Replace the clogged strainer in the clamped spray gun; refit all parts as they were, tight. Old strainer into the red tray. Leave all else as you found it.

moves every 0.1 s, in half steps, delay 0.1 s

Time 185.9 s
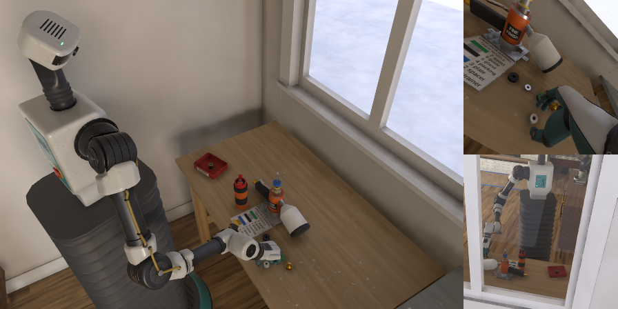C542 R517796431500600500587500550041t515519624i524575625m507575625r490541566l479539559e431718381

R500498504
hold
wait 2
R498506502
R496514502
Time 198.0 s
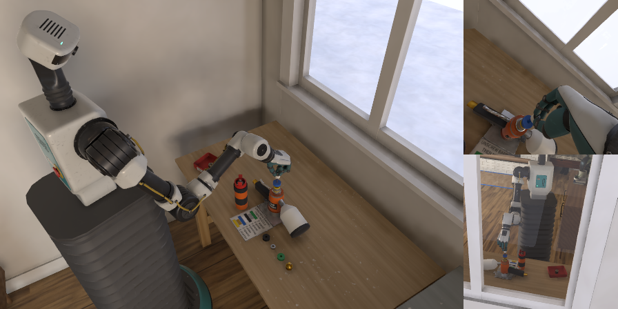C542 R530745496502600501587498550003t515536624i523554624m506555624r490540566l479539559e446722441

R494552498t501511497i500497499m500497499l501500497
R494552498r500500497
R494548498t500508498r500500497l501501497
R494540498
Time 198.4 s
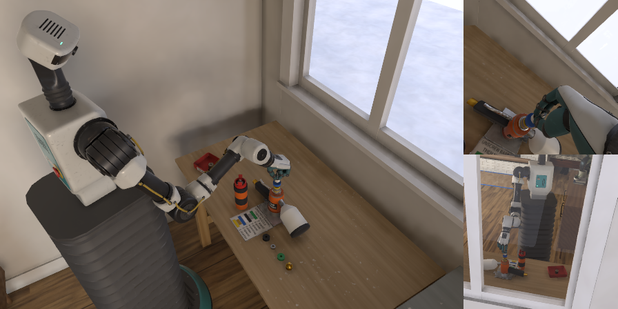C542 R530751495502600501587498550000t516539623i523554624m506553623r490540563l479539557e445722440

R496528498t500508497r500500497l500500498
R494512498r500501497l500500498
R494496498
R496494500m500498500r500501498l500501498
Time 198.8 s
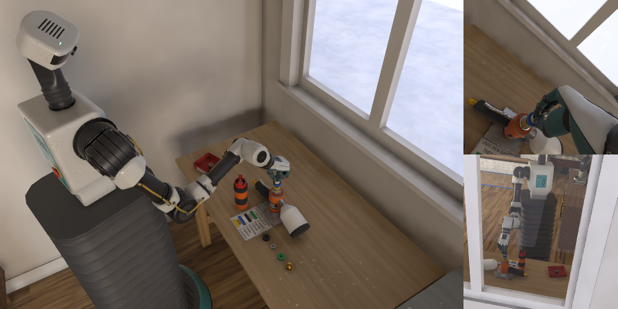C542 R530752495502600501587498550000t516540623i523554624m506553623r490540559l479539554e444723440

Rr500501498
hold
R496494500r500501499l500501499
Rt499504499i499499500m500499500r500501499
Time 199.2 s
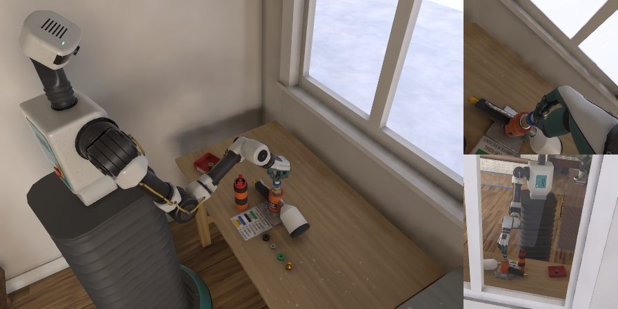C542 R530752495500600500587500550000t516541623i524554624m506554624r490541557l478540552e444722440

R498494500500498500500t499502500i500501500m500501500r500501500
R498496500500496500500t499492501i500509501m500509501r500499502l500500502
R498496500500494500500t499482501i501517501m500517501r500498507l501498507
R498496502500494500500t499479501i500518501m500519501r500499505l500499505
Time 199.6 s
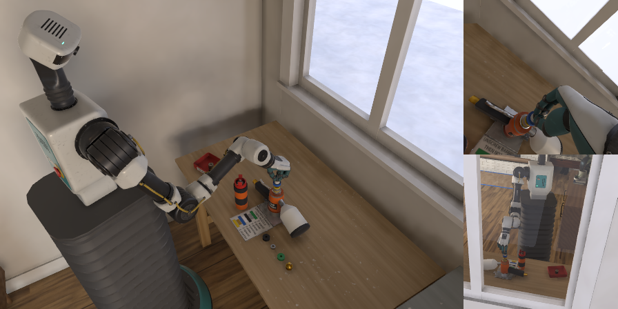C542 R530752495500600500586500551003t516539624i524557625m506557624r490542557l478541552e445722440

R498488500500494500500i500512500
R496474500r500500502l500500502
R496454500r500499503
R496438502r500500502
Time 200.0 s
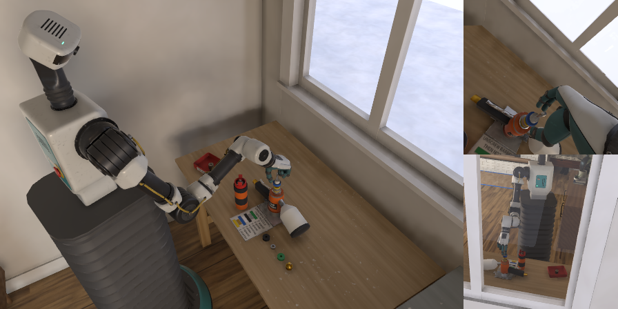C542 R530750495500600500584500554041t515519624i524575626m506575625r490541563l478540557e446722439

R494432494r500500502l501500501
R491434480500502500500
R484460455l500499501
R475498431
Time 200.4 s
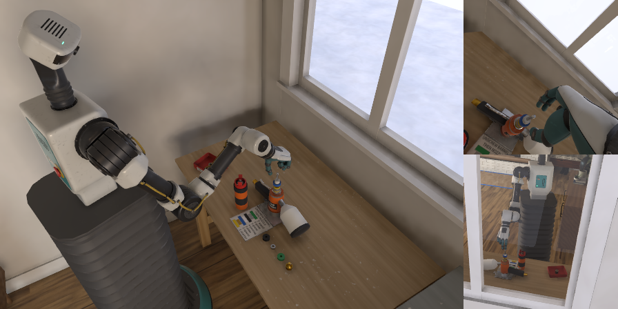C542 R529738494500600500584500554042t515518624i524575625m506576625r490540566l479540559e448721440

R469536419500502500500
R469562419
R473578427500502500500
R476588437
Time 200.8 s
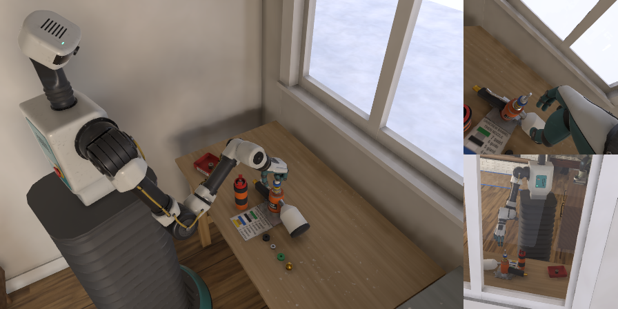C542 R524743479500600500585500552042t515518624i524575625m506576625r490540566l478539560e444725422

R478596445500502500500
R482602451
R484604459500502500500
R487604467
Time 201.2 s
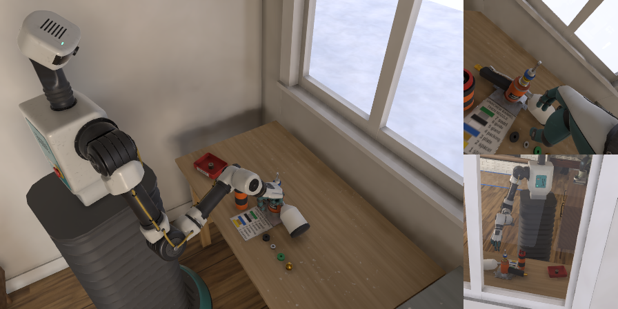C542 R520762467500600500586500552042t515518624i524575625m506576625r490540566l478539560e437726407

R489606476500502500500
R493608482
R494598490500502498500
R498580498
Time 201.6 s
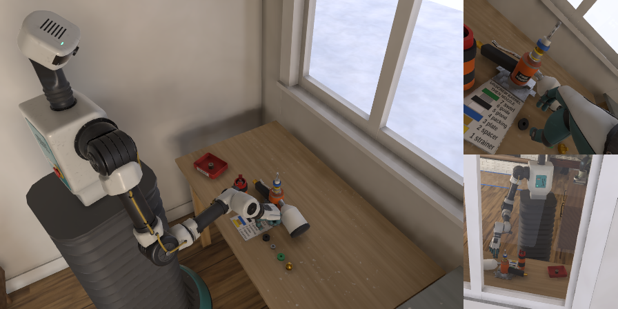C542 R518784461500600500586500551042t515518624i524575625m506576625r490540566l478539560e432727405

R500552500
R500526502
hold
hold
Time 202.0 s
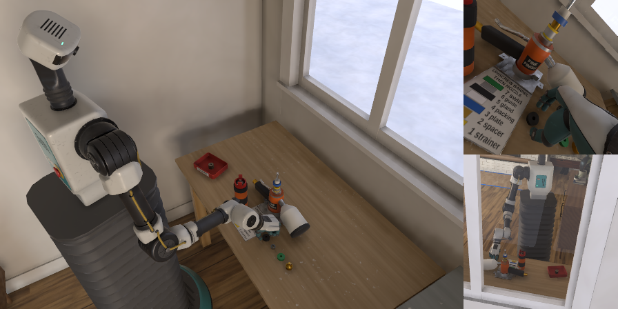C542 R518796461500600500586500550042t515518624i524575625m506576625r490540566l478539560e431728409

R498496500
hold
hold
hold
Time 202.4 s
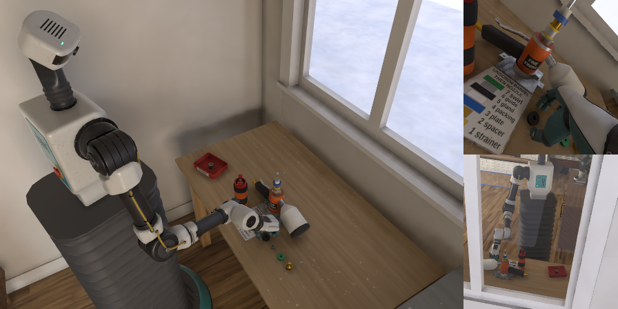C542 R518797461501600500586499550042t515518624i524575625m506576625r490540566l478539560e431728409

hold
R500498502
hold
hold
R500498502
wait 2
R498504504
R498512504500502502500
R498518504
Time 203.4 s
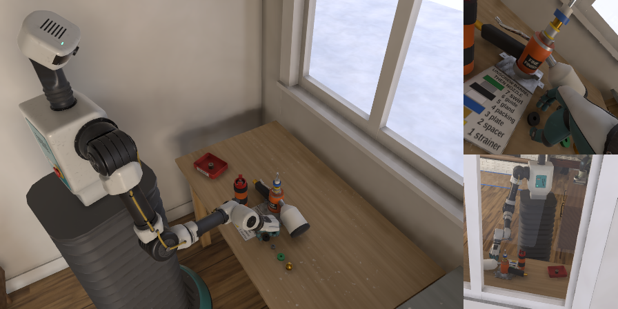C542 R518798461500600500587500550042t515518624i524575625m506576625r490540566l478539560e431728409

R498516502
hold
R498502502
hold
